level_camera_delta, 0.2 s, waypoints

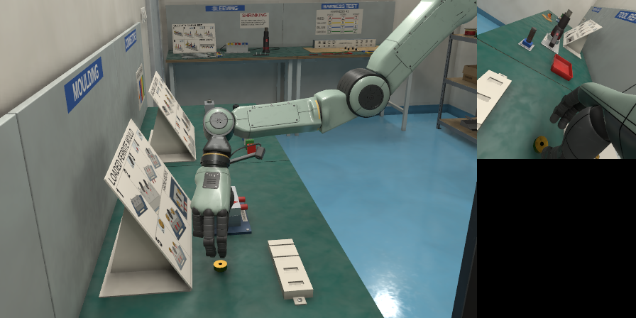R -47 525 873, 0 100 0, -15 0 -99, 43, tips 20 25 149, 31 87 150, 9 87 150, -13 48 79. Base. Camera 597, 0 35 94, 100 1 0

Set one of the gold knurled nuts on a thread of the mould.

R500513500500500501499t500500500i500500500m500500500r500500500 B500500500
